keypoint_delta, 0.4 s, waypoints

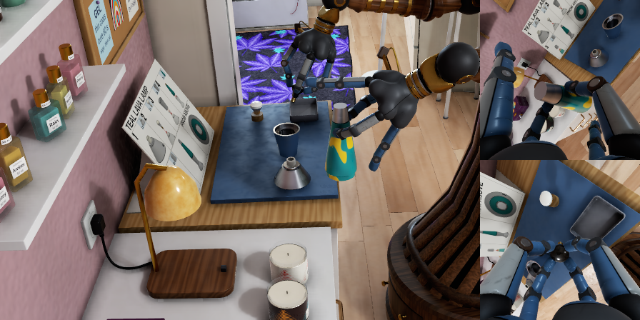R 95 844 1761, -43 90 -9, 88 39 -28, 33, tips 0 -27 179, 26 -1 178, 0 25 178, -26 0 178. L 160 706 1253, -78 57 27, 33 0 94, 37, tips 0 26 178, 123 0 175, 0 -30 178, -123 0 175. Base. Camera 993, -5 53 85, 99 10 0

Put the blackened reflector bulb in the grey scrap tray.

R524547564491490501455481492t500516492i480497489m500480489r521498489 L500498500496501486506501514t500478487i506500495m502534479r494500495 B500500500
